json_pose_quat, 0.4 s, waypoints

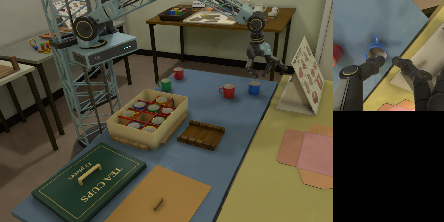R 843 498 109, 10 11 -99, 65 75 15, 16, tips 0 -20 176, 30 125 157, 0 19 178, -30 125 157. Base. Camera 1525 -778 767, -64 56 -52, 69 72 -8
{"arm": {"position": [0.843, 0.498, 0.109], "rotation": [0.026, 0.349, 0.934, 0.068], "gripper": 0.016, "thumb": [0.000, -0.020, 0.176], "index": [0.030, 0.125, 0.157], "middle": [0.000, 0.019, 0.178], "ring": [-0.030, 0.125, 0.157]}, "base": [0.000, 0.000, 0.000]}

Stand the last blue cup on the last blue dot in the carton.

{"arm": {"position": [0.848, 0.495, 0.072], "rotation": [0.027, 0.350, 0.934, 0.068], "gripper": 0.001, "thumb": [0.000, -0.012, 0.173], "index": [0.030, 0.121, 0.160], "middle": [0.000, 0.007, 0.174], "ring": [-0.030, 0.121, 0.160]}, "base": [0.000, 0.000, -0.001]}
